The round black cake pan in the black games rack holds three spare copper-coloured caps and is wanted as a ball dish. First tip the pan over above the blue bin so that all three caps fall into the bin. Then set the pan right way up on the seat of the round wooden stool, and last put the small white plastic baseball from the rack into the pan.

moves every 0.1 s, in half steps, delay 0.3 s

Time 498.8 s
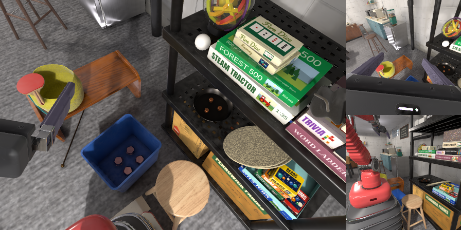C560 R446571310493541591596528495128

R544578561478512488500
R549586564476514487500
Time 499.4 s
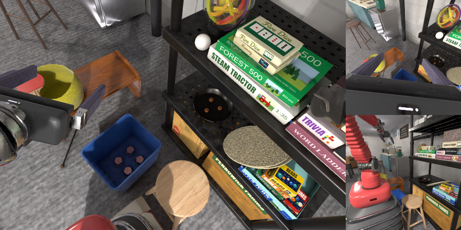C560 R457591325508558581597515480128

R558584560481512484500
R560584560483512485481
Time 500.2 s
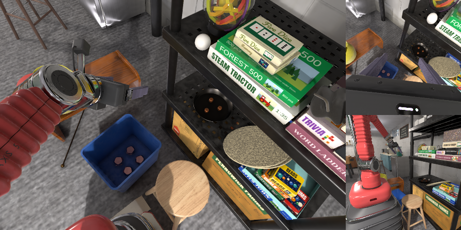C560 R480627349532573561593487466097

R556582559490504486500
R556580561490502486481
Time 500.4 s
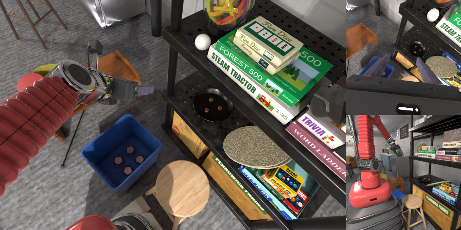C560 R486635355537574556592481465084

R556582561492502486500
R554582559494500487483
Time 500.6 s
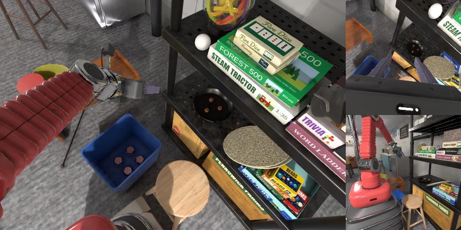C560 R492644361541574553590476465070

R552584559496500487500
R552584559496500487487
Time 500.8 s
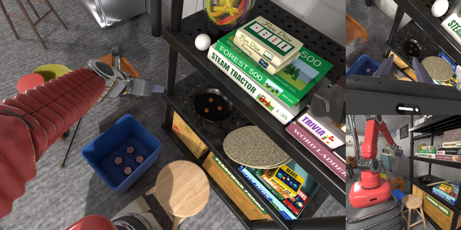C560 R498653367544574550589470465056

R550586558498500489500
R548586558498498489492
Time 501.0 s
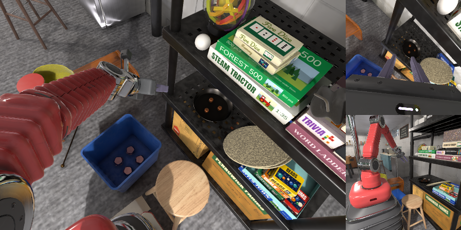C560 R503662373548573549588466466045

R548586558500496490500
R549588556500496490500
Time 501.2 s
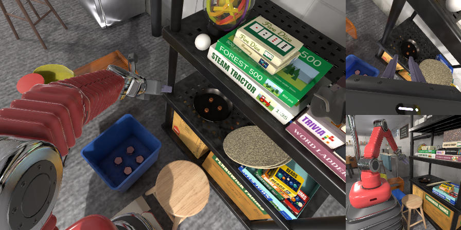C560 R508671379550572547586462466035

R547590554502496490500
R543590553502496490500
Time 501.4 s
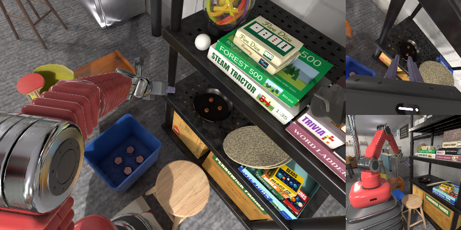C560 R513680385552571547585459468028

R543592551503496493500
R543592551503496493497
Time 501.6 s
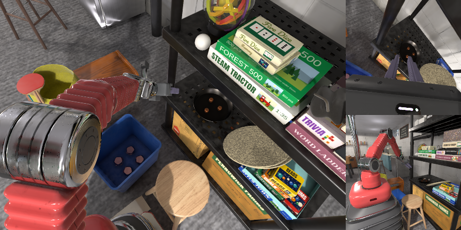C560 R518690390554569548584456469028

R542594549503494493497
R540594546506492491500
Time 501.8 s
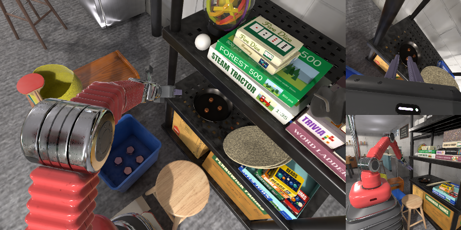C560 R522699395555568548583454470028

R539592542505492493500
R536586537505494493500
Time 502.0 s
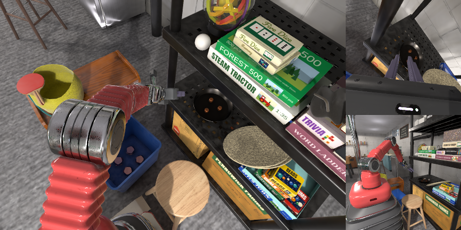C560 R526709400556566550582452471027

R527568529505496495500
R517546519505496497500
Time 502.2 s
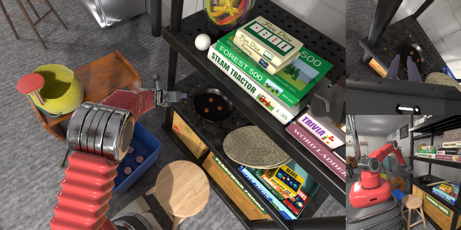C560 R531720404557564552582450472025

R510520512
R503504505502498498500
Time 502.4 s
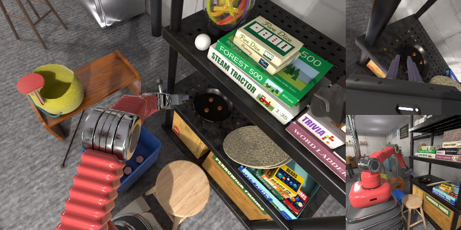C560 R534728407557562553581449473025

R500496502
hold
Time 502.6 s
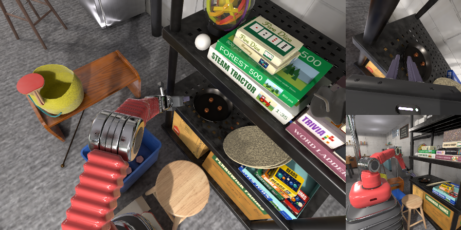C560 R535731408557561555581449473025

hold
hold
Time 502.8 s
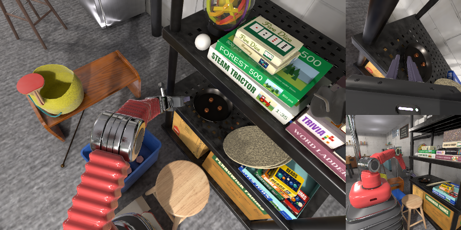C560 R535731408557561555581448473025

hold
R500496500
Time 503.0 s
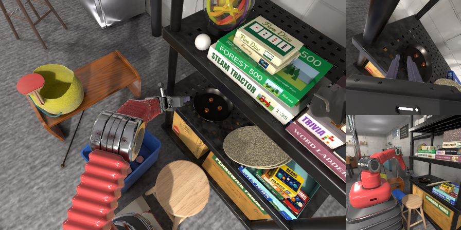C560 R535731409557561555581448473025

R500494500
hold
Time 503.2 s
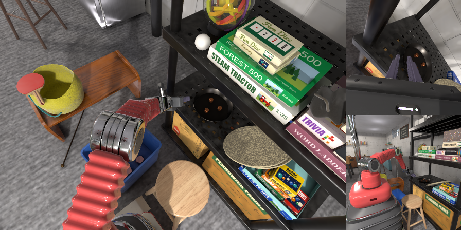C560 R535731409557561555581448473025

hold
hold
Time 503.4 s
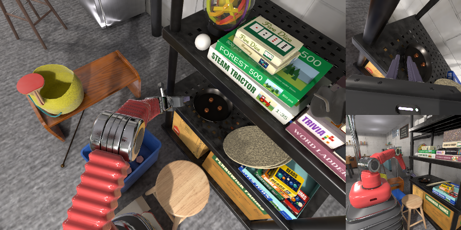C560 R535731409557561555581448473025

R509508504
R521520510
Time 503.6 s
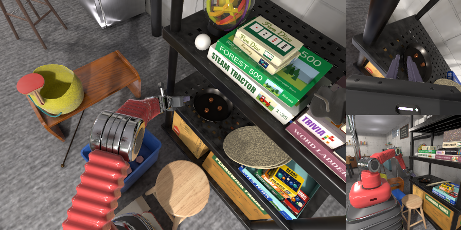C560 R535730409557561555581448473025

R539540520
R551548530502500500500
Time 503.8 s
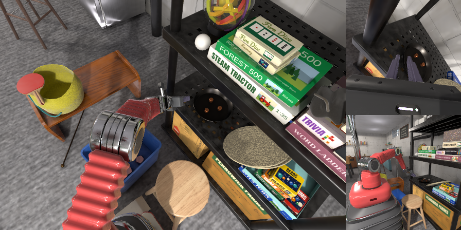C560 R535731409557561555581448473025

R553552534
R544544535
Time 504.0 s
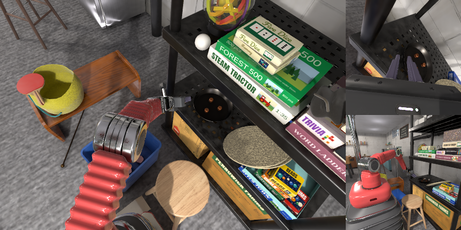C560 R539734411557561555581448473025

R531532530
R525522521
